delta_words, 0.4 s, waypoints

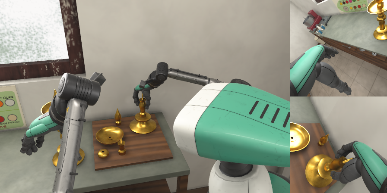R -17 647 1050, 2 100 0, -74 2 67, 38, tips 16 20 125, 24 72 125, 6 74 125, -9 40 58, -22 40 53. L -220 431 488, 0 100 0, 94 0 -35, 96, tips 15 12 123, 21 -106 124, 4 -106 125, -13 -107 122, -28 -104 102. Base. Camera 1568, 0 50 87, 100 1 0

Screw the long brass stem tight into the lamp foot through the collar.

R right 0 tipnear 1 ccw 53 close 4t500504500i500499501m500497500r499500508l501500506 L up 1 tipaway 0 B500500500
